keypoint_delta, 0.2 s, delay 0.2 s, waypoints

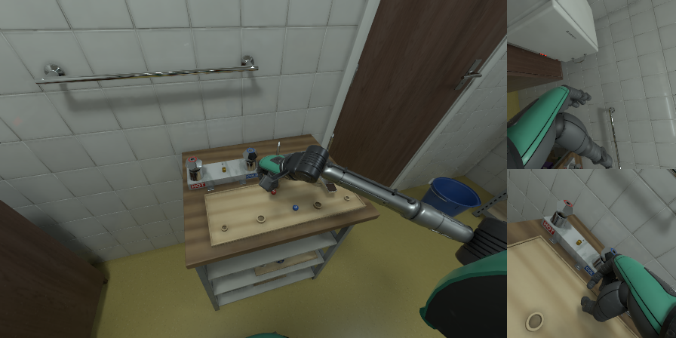R 48 453 410, -8 99 12, -52 -14 84, 7, tips 16 30 123, 16 60 124, 6 44 73, -10 40 65, -21 39 59. L -509 108 -19, 25 -17 95, 86 -41 -31, 96, tips 15 12 123, 21 -106 124, 4 -106 125, -13 -107 122, -28 -104 102. Base. Head -16 38. Camera 549, 2 69 72, 100 -3 0

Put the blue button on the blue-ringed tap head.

R564519490516500472508504488t499496501i498509502m500500501r500500500l500500501 L501501500499499501499499501 B500500500 E505499
